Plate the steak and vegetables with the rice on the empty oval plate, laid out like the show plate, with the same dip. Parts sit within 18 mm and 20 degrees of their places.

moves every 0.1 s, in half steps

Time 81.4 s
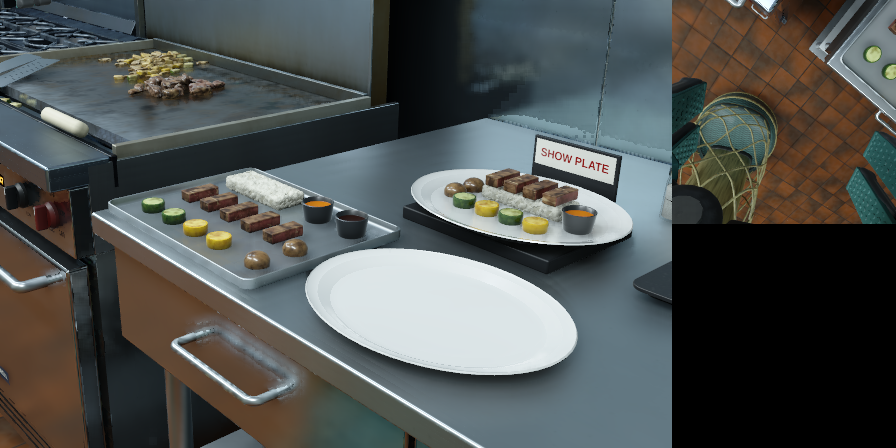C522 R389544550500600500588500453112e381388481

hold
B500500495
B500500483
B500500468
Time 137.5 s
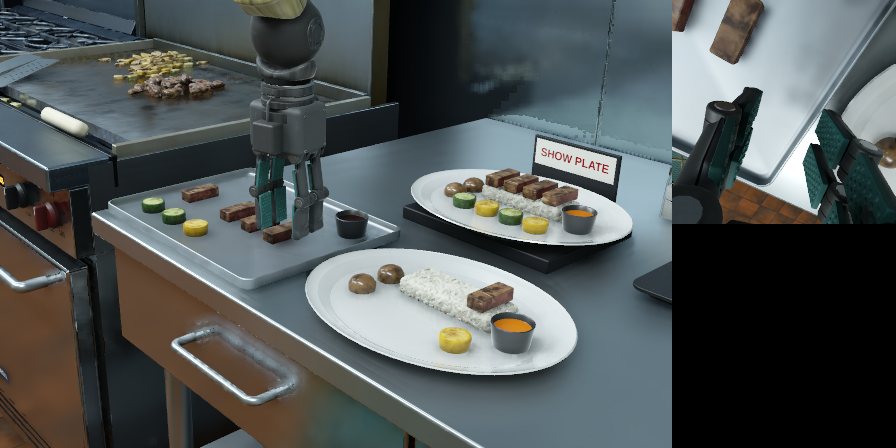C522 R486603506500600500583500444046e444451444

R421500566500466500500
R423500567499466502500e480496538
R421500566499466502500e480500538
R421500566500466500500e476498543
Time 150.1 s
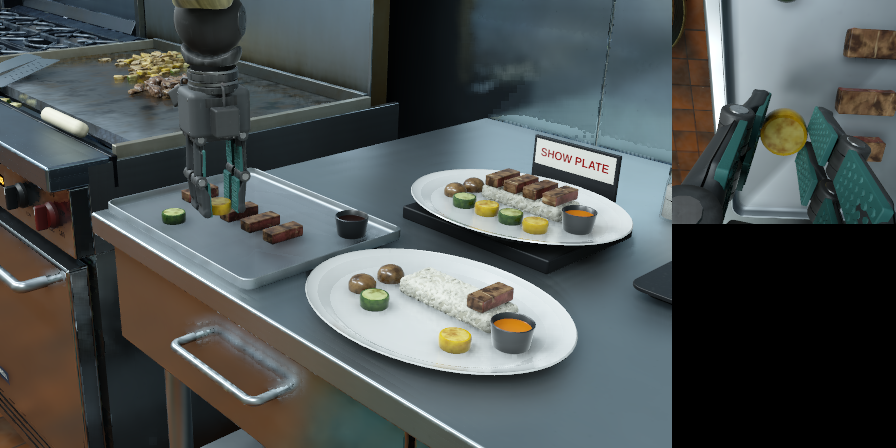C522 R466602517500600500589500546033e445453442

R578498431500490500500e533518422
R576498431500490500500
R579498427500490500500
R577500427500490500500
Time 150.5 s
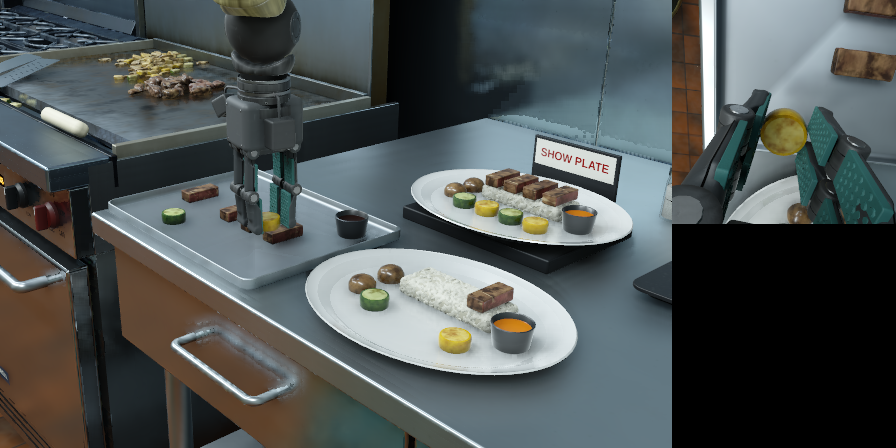C522 R483601502500600500585500553033e451457425

R576500429500490500500
R573500432498490499500e517524436
R573500432499490498500
R576500431501490498500
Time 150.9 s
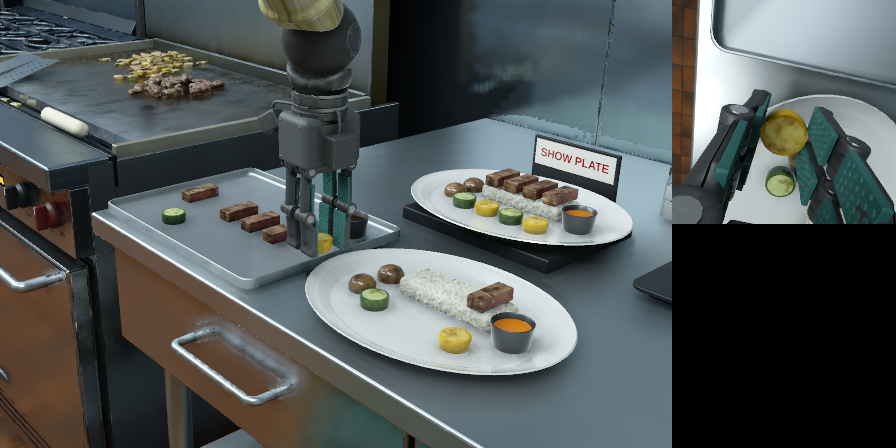C522 R500602486500600500581500559033e454462411

R578498429500492500500
R573502432500494500500
R570508436501494498500e509532457
R554516452499494498500e508534469
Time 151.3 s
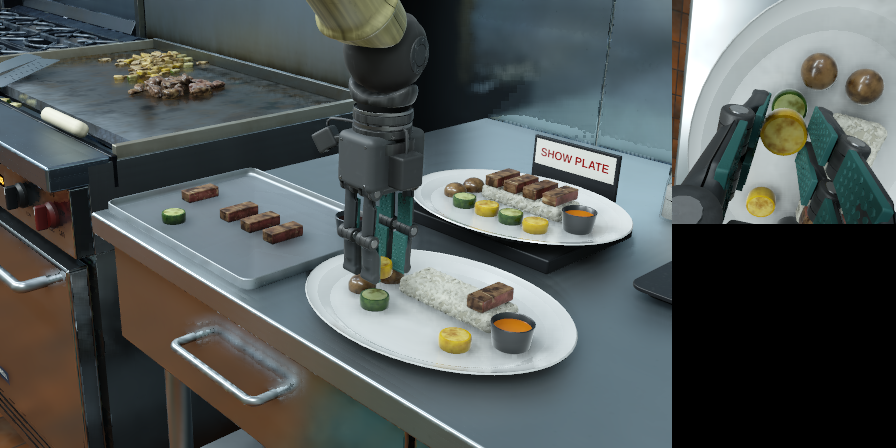C522 R516603471500600501577500564033e456468400

R535520468e505528487
R514514485
R502502499
hold
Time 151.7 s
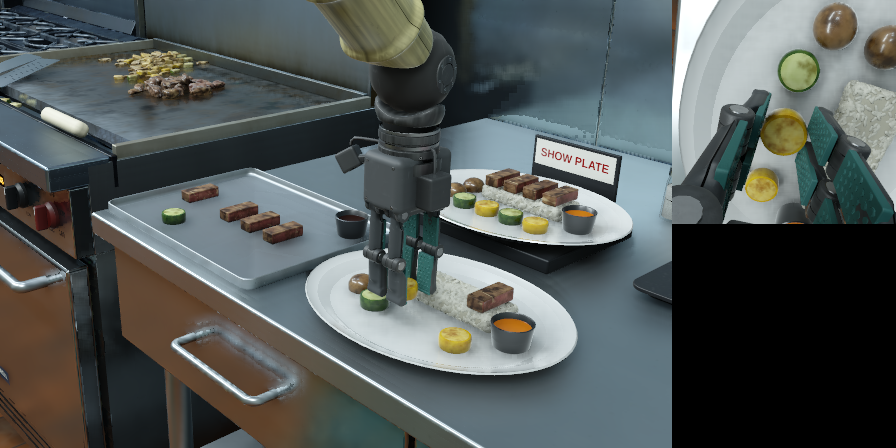C522 R521606466500600500576500565033e457472398

R498498501
R498502501
R498516501
R498528501
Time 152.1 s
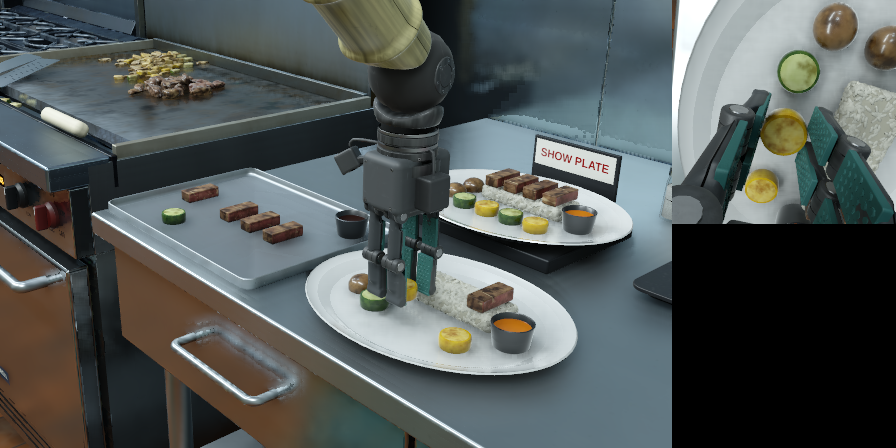C522 R521607466500600500576500565033e457473398

R498532501
R498528501
R498518501
R498508501500500500507
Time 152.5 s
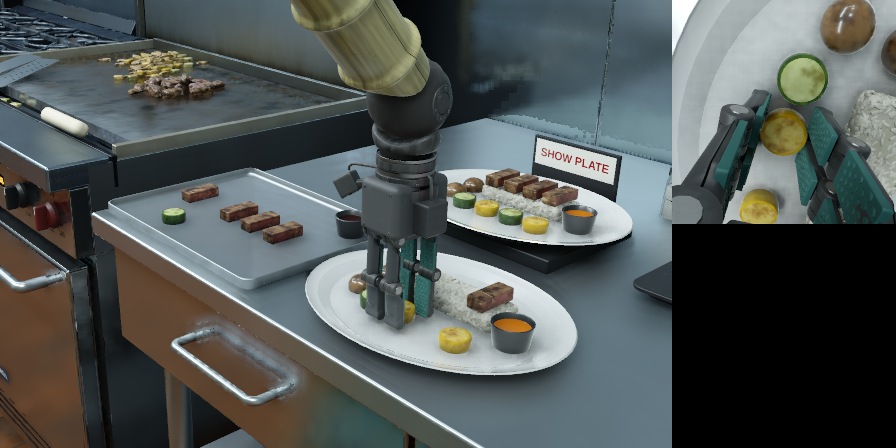C522 R521613466500600500576500565033e458477400

hold
hold
hold
hold
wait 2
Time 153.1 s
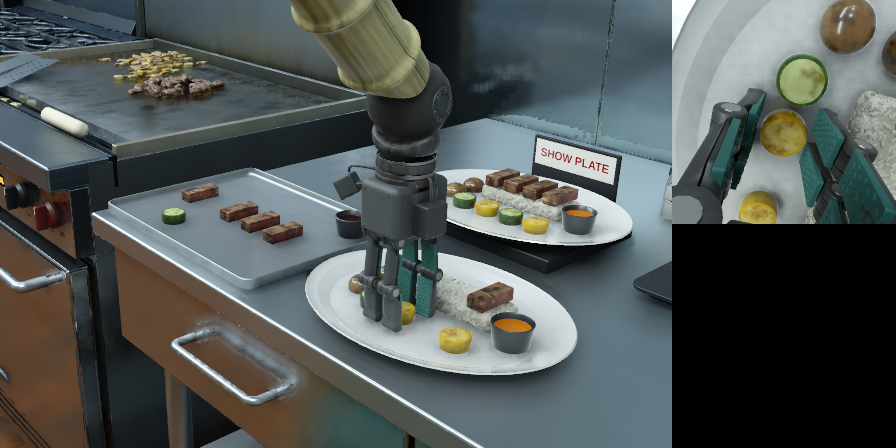C522 R521614466500600500576500565040e458477401

R498476501
R495456505500500500508
R479452519
R458462537
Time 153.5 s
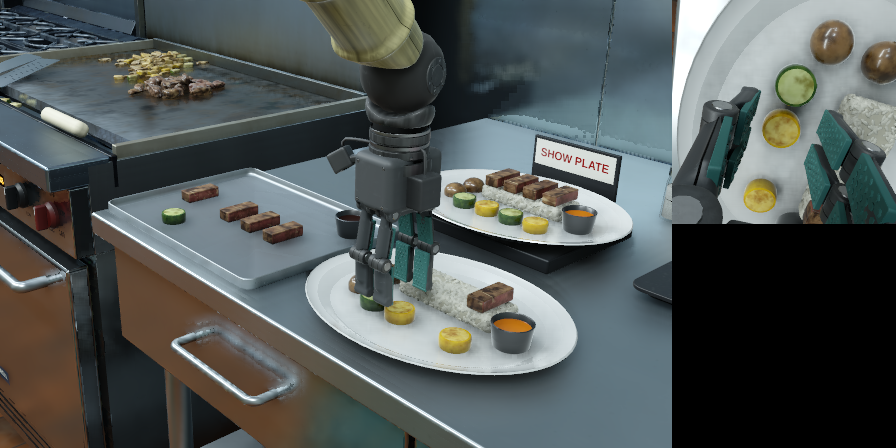C522 R518606469500600500576500565048e457471400

R439474559e493468521
R428486570e493474535
R421496575
R421498575
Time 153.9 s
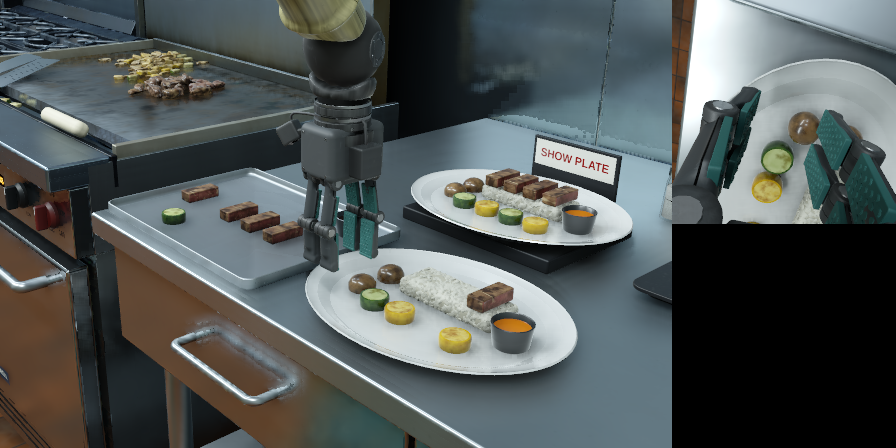C522 R502603484500600500576500565048e455464408

R421498575
R421500575
R421500575e487488557
R421498575
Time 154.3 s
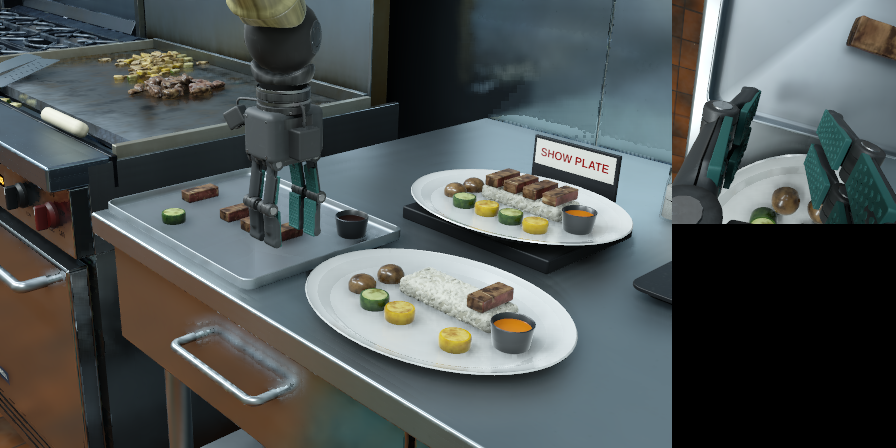C522 R485603501500600500576500565048e452460422

R421498573
R421498575
R423498575
R421500573e477494564
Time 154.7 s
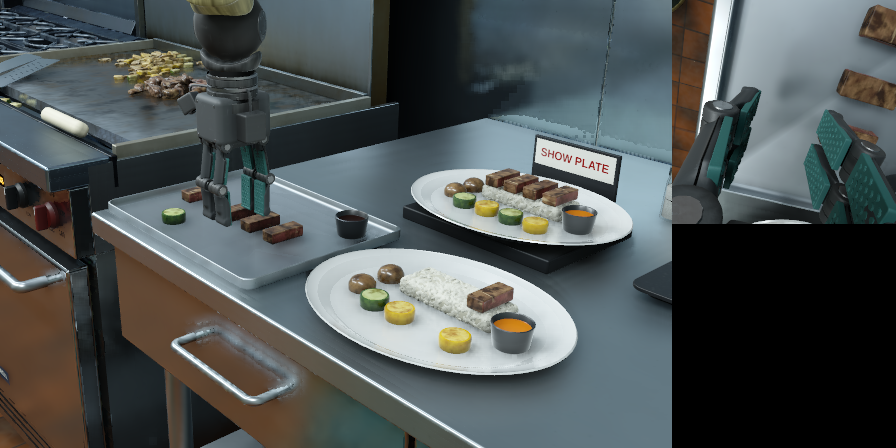C522 R468603517500600499576500565048e447456438

R421500575e475496564
R423500573502500501500e472498567
R423502573e468496566
R427508568e468502566
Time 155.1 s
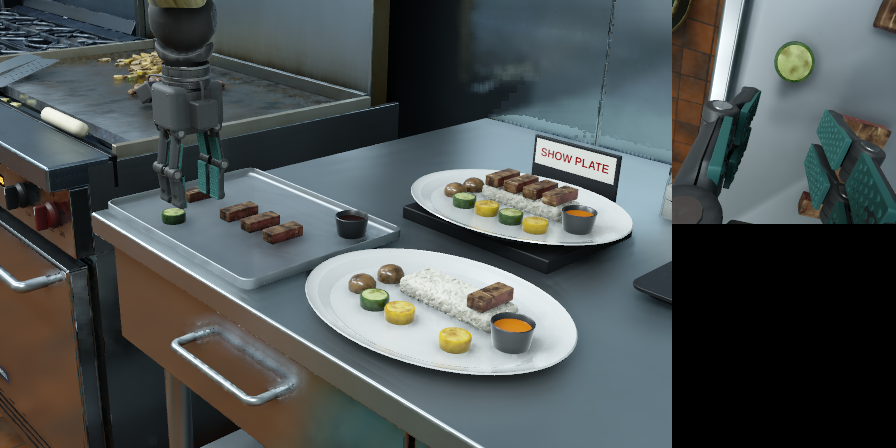C522 R452604534500600500576500565048e441456453

R443516553e476510554
R462522534e486518538
R482516514
hold
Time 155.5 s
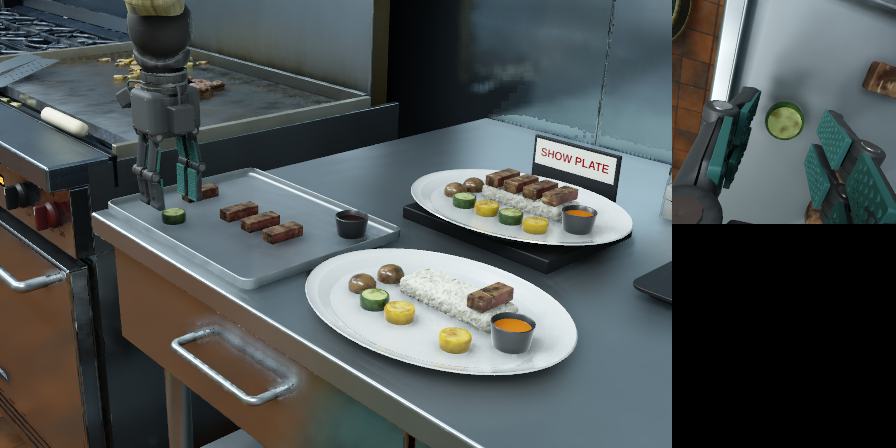C522 R445607540500600500576500565048e438458462

R500498500
hold
R499502502
R500514500
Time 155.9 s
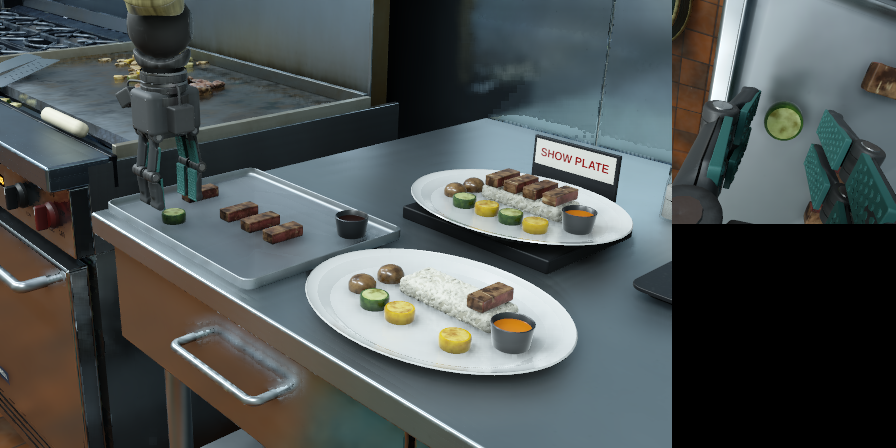C522 R445608540500600500576500565048e438458462

R499526498
R499530498
R498526499
R500514500
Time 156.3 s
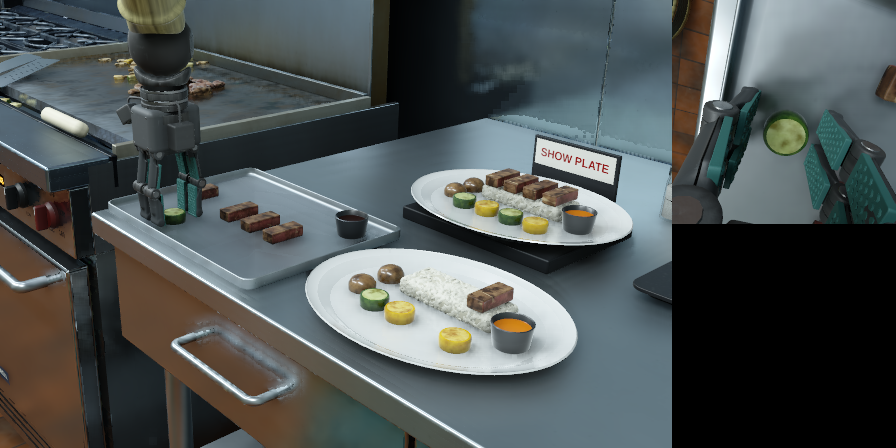C522 R445614540500600500576500565048e438462464

R500506500
hold
R500500500
R500498500500500500483
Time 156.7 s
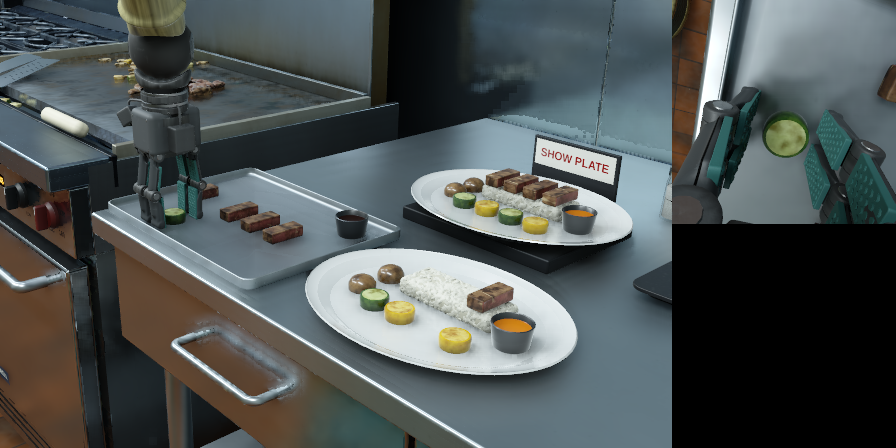C522 R445614540500600500576500565047e438463464

hold
hold
R500500500
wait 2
R500478500
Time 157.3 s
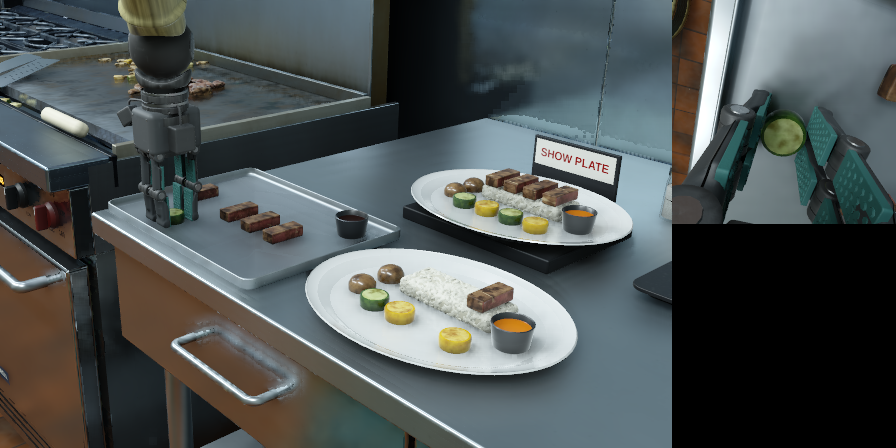C522 R445614540500600500576500565032e438463464

R503456497
R516436486
R531432467e515456444
R554446450e524468430
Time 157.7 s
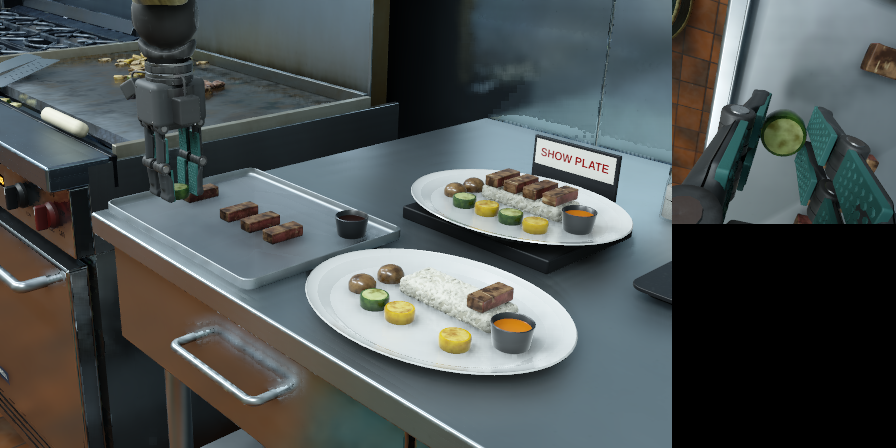C522 R448602536500600500576499565032e439454457

R569470433e530486425
R577488427e532498424
R579496425e532504426
R577498425e529508429
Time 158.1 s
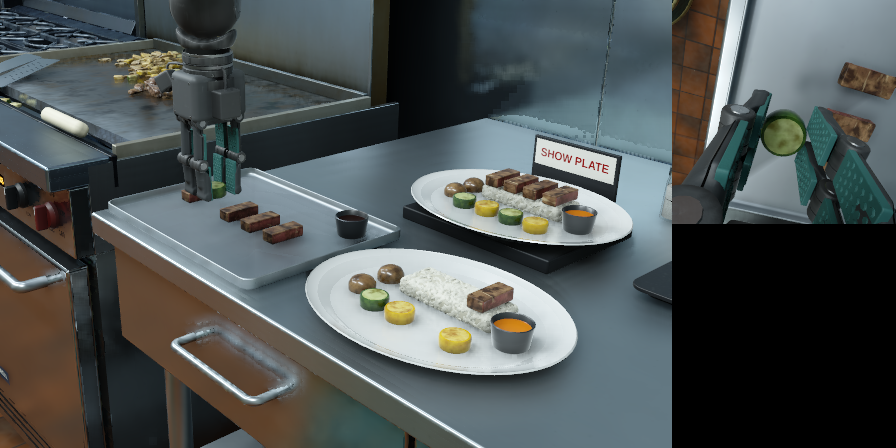C522 R464598521500600501576500565032e445452440

R577500425e526512430
R577500427e522510431
R577500427e519510435
R577500425e519516433
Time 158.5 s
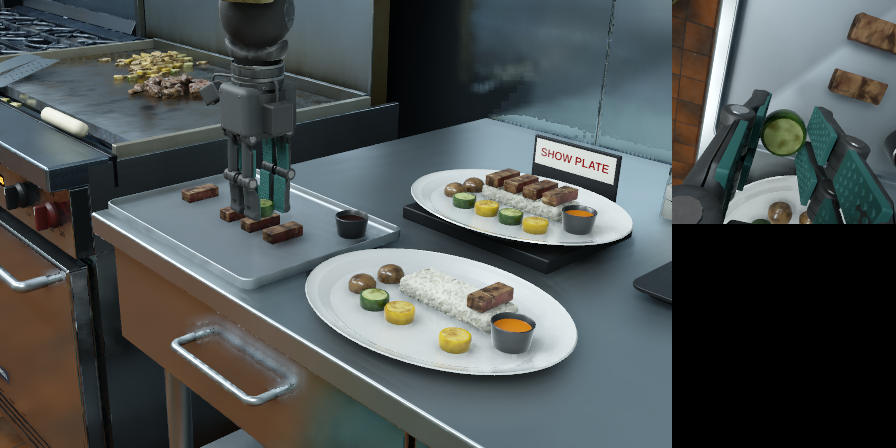C522 R481598504500600501576500565032e450455424

R575498426e517518434
R577498427e514518438
R577498427e513518441
R574500428e512520447
